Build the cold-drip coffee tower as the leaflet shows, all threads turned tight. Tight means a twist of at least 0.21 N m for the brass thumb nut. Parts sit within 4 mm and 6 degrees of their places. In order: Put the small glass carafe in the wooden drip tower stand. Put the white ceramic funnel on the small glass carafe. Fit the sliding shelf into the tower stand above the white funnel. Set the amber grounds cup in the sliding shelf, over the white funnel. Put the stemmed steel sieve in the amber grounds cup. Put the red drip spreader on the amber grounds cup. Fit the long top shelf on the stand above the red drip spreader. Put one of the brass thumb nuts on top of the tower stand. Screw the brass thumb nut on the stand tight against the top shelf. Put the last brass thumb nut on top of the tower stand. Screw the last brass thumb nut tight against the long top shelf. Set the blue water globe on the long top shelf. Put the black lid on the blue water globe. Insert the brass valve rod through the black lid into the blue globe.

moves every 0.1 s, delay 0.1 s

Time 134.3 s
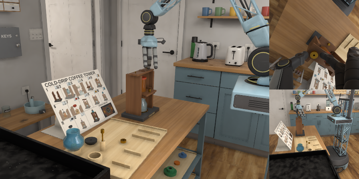C516 R521568614500600498517498401037t500469676i530615665m500529678r470624657e605437566

R500501501500454500500
R500501501500459501500i500505496
R500501500500467500500i500505496
R501501499500479500500i500505496
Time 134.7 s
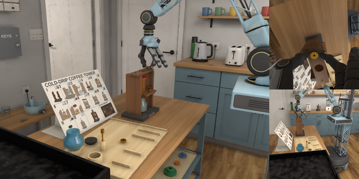C516 R521569614501600499572498430037t500469676i530619662m500529678r470624657e607438571

R500500499500491500500i500504496
Ri500503497
hold
Rm500499500
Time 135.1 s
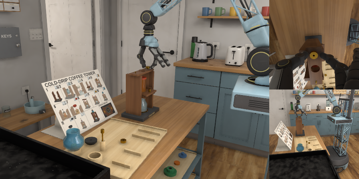C516 R521569614501600499580498440037t500469676i530624657m500529678r470624657e608438572

Rt500504500m500495500
R500500500500502500500t500505500m500494500
R499500500500504500500t500505500m500494500
R499500499500505500500t500505500m500494500
R499500499500508500500t500505500m500494500
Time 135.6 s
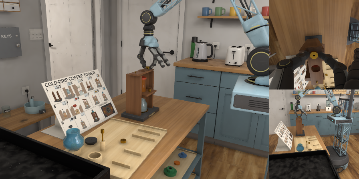C516 R520569614501600499579498438028t500473676i530624657m500524678r470624657e608438572

R500500500500511500500t500505500m500499499
R500500500500518500500t500502499i500499501m500495498r500499501
R500500500500527500500t500503498i500493506m500492497r500495504
R500500500500536500500r500493506
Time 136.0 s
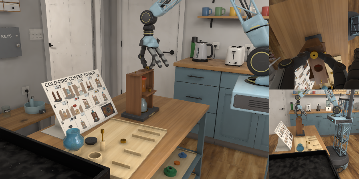C516 R520569614501600499567498425024t500475676i530624657m500523679r470624657e607438571

R500500500500542500500t500504499i500492506r500492506
R500500500500545500500i500492506r500493506e492498487
R500499500500546500500i500492506r500492505
R500499500500546500500i500492505r500493505
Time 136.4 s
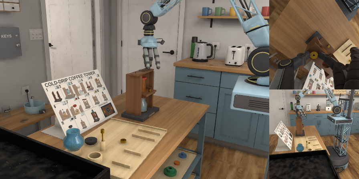C516 R520569614500600498514498401023t500475676i530616664m500521678r470616663e605438566

R500500500500546500500i500494504r500492505
R500500500500546500500
R500500500500546500500i500497502r500496503
R500500500500546500500
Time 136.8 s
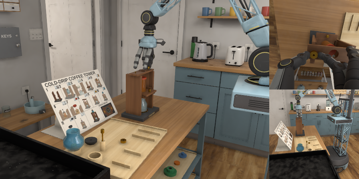C516 R520569614499600499449498414023t500475676i530608670m500521678r470608669e602437561

R500500500500547500500
R500500500500547500500
R500500500500546500500
R500500500500546500500e490502486
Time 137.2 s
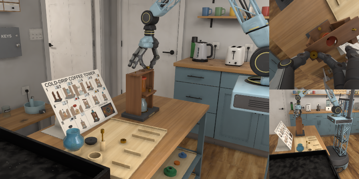C516 R520569614498600500406498466023t500475676i530606671m500521678r470606671e600437557

R500500500500546500500
R499500500500546500500
R500500500500546500500
R500500500500546500500
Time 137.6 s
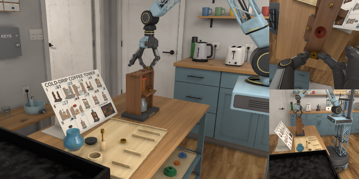C516 R520569614498600501406498533023t500475676i530606671m500521678r470606671e596438551

R499500500500546500500
R499500500500547500500
R499500500500547500500
R500500500500546500500
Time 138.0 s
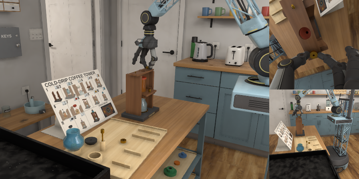C516 R520569614499600502448498585023t500474676i530606671m500521678r470606671e593439546

R500501500500546500500e486506485
R499500500500546500500
R499500500500546500500
R500501500500547500500
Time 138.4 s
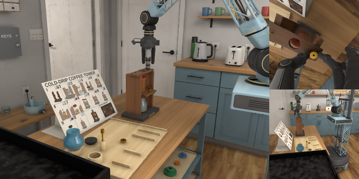C516 R520569614500600502505498600023t500475676i530606671m500521678r470606671e588441540

R500500500500548500500
R499500500500548500500
R499501500500548500500
R500501500500548499500
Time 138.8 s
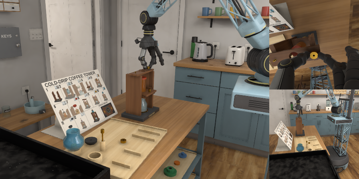C516 R520569614501600501574498567023t500475676i530606671m500521678r470606671e583444534

R500501500500548499500e481513483
R500501500500548500500
R500500500500548500500
R500501500499548500500
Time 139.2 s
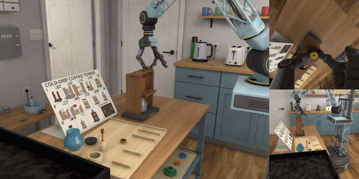C516 R520569614502600500600498503023t500475676i530606671m500522678r470606671e576448527

R499501501500546500500
R500500501500543500500
R500501500500537500500
R500501500499532500500e486513489
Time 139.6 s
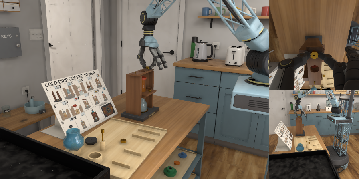C516 R520569614501600499580499439023t500476676i530606671m500522678r470606671e570454521

R500500500500523500500
R500501500500511499500
hold
R500500501500500500500
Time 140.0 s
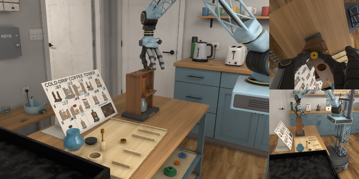C516 R520569614500600499555499416023t500476676i530606671m500522678r470606671e566458517

hold
R500500500500499500500t500502499m500496499
R500501501500498500500t500501500m500499500
R500500500500496500500t500499500m500501500
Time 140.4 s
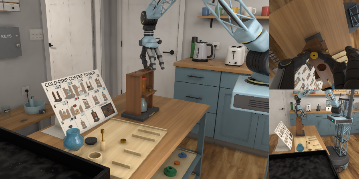C516 R520569614501600499555498416023t500476676i530606671m500522678r470606671e566458517

R500500500500493500500
R500500500500486500500t500498500m500501500
R500500500500476500500m500501500
R500499501500466500500t500495500m500505500
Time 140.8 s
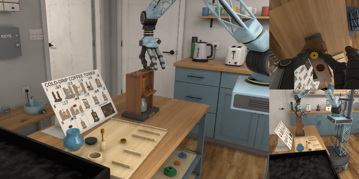C516 R520569614501600499564498423026t500474676i530606671m500524679r470606671e567456518

R500499500500458500500t500493500i500509494m500506500r500509494
R500499500500453500500t500495500i500514490r500514490
R501499500500452500500t500498500i500515489m500502500r500515489
R500499500500452501500i500511492r500511492
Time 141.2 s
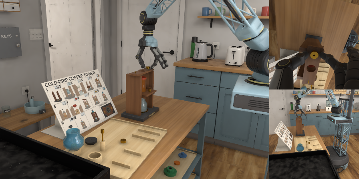C516 R520569614502600499596498471037t500469676i530612667m500529679r470613667e573451524

R500499500500452500500i500507495r500506495
R500499500500452500500r500503497
R500500500500452500500i500501499r500502498
R501500500500452500500i500501499
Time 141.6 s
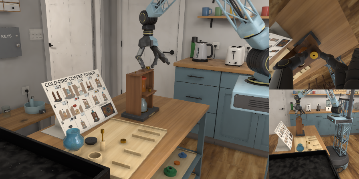C516 R520569614502600501594498533038t500469676i530624658m500529679r470623659e580445531

R500499500500452501500e514492513
R500499500500452501500i500503497
R500500500500452500500
R500500500500453500500
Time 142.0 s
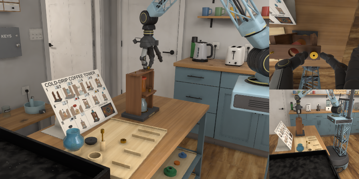C516 R520569614501600502542498591038t500469676i530623659m500529679r470625657e585442537

R500500500500454500500
R500499500500454500500
R500499500500454500500
R500500500500454500500
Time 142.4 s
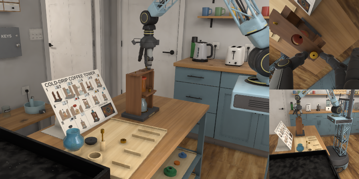C516 R520569614500600502475498597038t500469676i530622659m500529679r470625657e591439543

R500500500500454500500
R500500500500454500500
R500500500499454500500
R500500500499454500500
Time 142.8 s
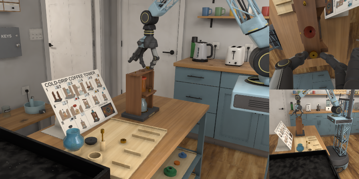C516 R520569614499600502425498566038t500469676i530622659m500529679r470625657e595438549

R500499500500454501500e508499509
R500499500500454501500
R501500499500454500500
R501500501500454500500
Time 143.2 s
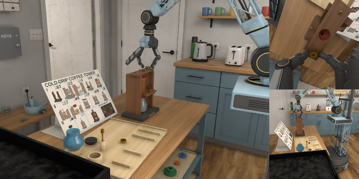C516 R520569614498600500400498503038t500469676i530622659m500529679r470625657e598437554

R500500501500454500500
R500500500500454500500
R500500499500454500500
R500500500500454500500
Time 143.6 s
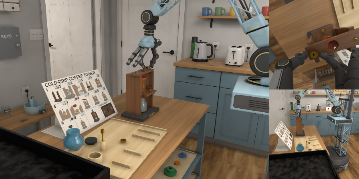C516 R520569614498600499420498440038t500469676i530622659m500529679r470625657e601437559

R500500500500454500500
R500500500500454500500
R500500500500454500500
R501500500500454500500
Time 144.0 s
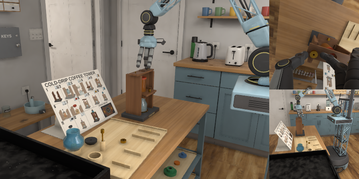C516 R520569614500600499485499401038t500469676i530622659m500529679r470625657e604437564

R501501500500454500500
R500501500500454500500e504501509
R500501500500456500500
R500501500500463500500
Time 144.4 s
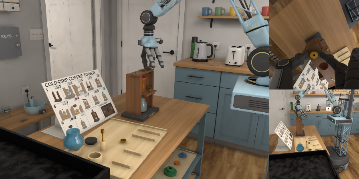C516 R520569614501600499550498414038t500469676i530622659m500529679r470625657e606438569

R500501500499473500500
R500500500499486500500
hold
hold
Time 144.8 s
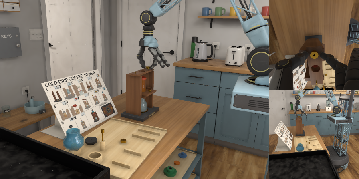C516 R520569614502600498581498441038t500469676i530622659m500529679r470625657e607439572

R501500500
hold
Rt500501500i500502498m500498500
Rt500505500m500494500
R500500500500502500500t500506500m500493500
R500500501500504500500i500503497m500493500
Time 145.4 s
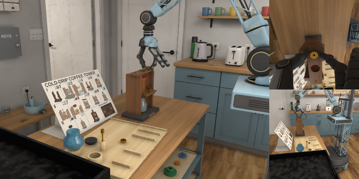C516 R520569614502600498581498441035t500470676i530621660m500528679r470625657e608439572

R501500501500506500500t500506500m500493499
R501500500500509500500t500506500m500498499
R500500500501512500500t500501500m500496499
R500500500500519500500t500504498i500502498m500492497r500497503
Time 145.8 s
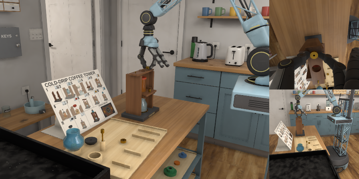C516 R520569614501600498575498434025t500475676i530621661m500523679r470625657e607439572

R500500500500527500500i500498501m500491497r500493506
R501500500500536500500t500505498i500497503r500493506
R500500500500542500500i500497502m500492498r500492506
R500500500500545500500i500499501r500492506
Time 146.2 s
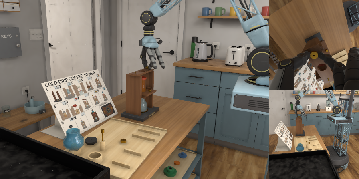C516 R521569614501600498545498411023t500475676i530616664m500522678r470619661e606438569

R500500500500546500500i500498501r500492506
R499500500500547500500i500496503r500492505
R499500500500547500500i500497502e491499486
R500500500500546500500i500496502r500496502
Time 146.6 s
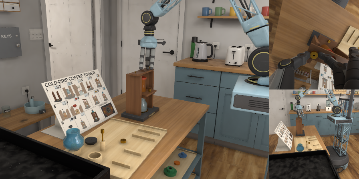C516 R520569614499600498479498402023t500475676i530614666m500522678r470610668e604437564

R500500500500546500500r500497501
R500500501500546500500i500497502r500498501
R500500501500546499500i500495503
R500500500500546500500
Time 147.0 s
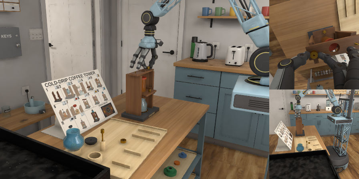C516 R520569614498600499422498437023t500475676i530610668m500522679r470605671e601437559

R500500501500546500500
R500500500500547500500
R500500501500547500500
R500500500500546500500
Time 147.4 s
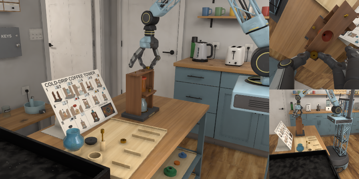C516 R520569614498600500400498492023t500475676i530605671m500521679r470605671e598437554

R500500501500546500500
R500500501500546500500e488504486
R500500500500546500500
R500500500500546500500
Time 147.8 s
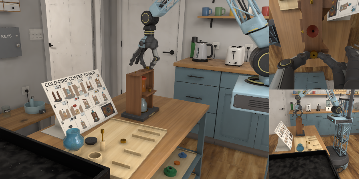C516 R520569614499600501423498563023t500475676i530605671m500521679r470605671e594438548

R500500501500547500500
R500500501500547500500
R500500500500546500500
R500500500500546500500
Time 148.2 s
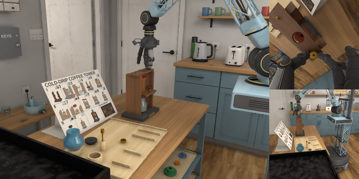C516 R520569614500600502472498596023t500475676i530605671m500521678r470605671e590440543

R500500501500546500500
R500500501500547500500e484508484
R500500500500548500500
R499500500500548499500
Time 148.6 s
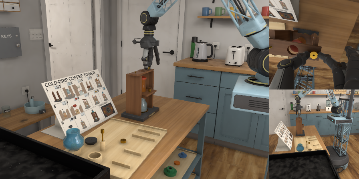C516 R521569614501600501547499588023t500474676i530605671m500520678r470605671e585442537

R500500501500548499500
R500500501500548500500
R500500500500548500500
R500500501500548500500
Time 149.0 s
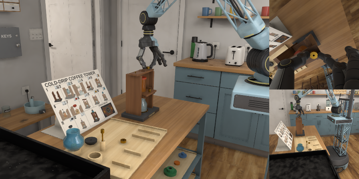C516 R521569614502600500593498537023t500475676i530605671m500521679r470605671e579446530

R500500501500548500500
R500501500500549500500
R500501500500547500500e481517484
R500500501500543499500
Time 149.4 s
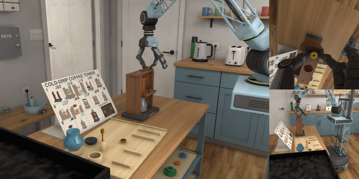C516 R521569614501600499594499467023t500475676i530605671m500521679r470605671e573451524

R500500501500538499500
R500501501500532500500
R500500500500522500500
R500500500500510500500
